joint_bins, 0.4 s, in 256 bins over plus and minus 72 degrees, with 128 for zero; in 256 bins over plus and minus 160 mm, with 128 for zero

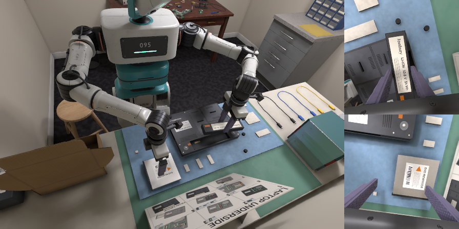R joints 93 10 -97 66 -84 86 -40, 541 -40 940, -1 0 -100, 100 9 -1, 128. L joints 78 57 -70 99 -95 101 126, 471 310 974, 0 -1 -100, 100 -8 0, 49. Torso joints 385. Base. Camera 850 -126 1631, -58 25 -77, 28 95 9

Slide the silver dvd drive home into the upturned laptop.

125 115 128 100 128 128 114 255 125 133 128 122 127 125 132 75 128 128 128 128
